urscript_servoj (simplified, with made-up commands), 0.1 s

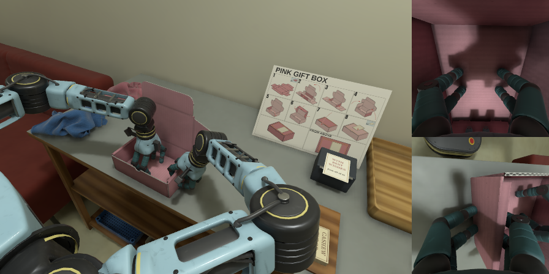R joints 99 46 -113 101 113 -52 -45, 478 -102 28, 1 45 -89, 2 89 45, 10, tips 19 -12 127, 19 15 130, -19 15 130, -19 -11 126. L joints 90 18 -99 85 90 -81 -114, 484 29 17, 0 -1 -100, 100 -1 0, 56, tips 19 36 131, 19 -37 131, -19 -35 131, -19 35 131. Torso joints 602. Base. Camera 63 -389 614, 70 34 -63, 48 -88 5
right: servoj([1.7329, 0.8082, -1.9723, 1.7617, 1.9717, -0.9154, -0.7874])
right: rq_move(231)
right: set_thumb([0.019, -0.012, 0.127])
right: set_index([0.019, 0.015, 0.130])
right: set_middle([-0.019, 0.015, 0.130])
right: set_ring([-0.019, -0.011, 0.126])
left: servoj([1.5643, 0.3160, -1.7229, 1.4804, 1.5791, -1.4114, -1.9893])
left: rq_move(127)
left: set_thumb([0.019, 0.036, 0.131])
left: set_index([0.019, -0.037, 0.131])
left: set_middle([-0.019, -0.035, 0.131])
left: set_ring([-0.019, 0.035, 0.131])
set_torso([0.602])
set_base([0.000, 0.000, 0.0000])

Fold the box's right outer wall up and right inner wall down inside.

right: servoj([1.7259, 0.8109, -1.9674, 1.7530, 1.9829, -0.9179, -0.8051])
right: rq_move(255)
right: set_thumb([0.019, -0.007, 0.125])
right: set_index([0.019, -0.008, 0.117])
right: set_middle([-0.019, -0.008, 0.117])
right: set_ring([-0.019, 0.002, 0.121])
left: servoj([1.5528, 0.3138, -1.7320, 1.4743, 1.5697, -1.4000, -1.9916])
left: rq_move(161)
left: set_thumb([0.019, 0.034, 0.131])
left: set_index([0.019, -0.032, 0.132])
left: set_middle([-0.019, -0.034, 0.131])
left: set_ring([-0.019, 0.035, 0.132])
set_base([0.000, 0.000, 0.0002])
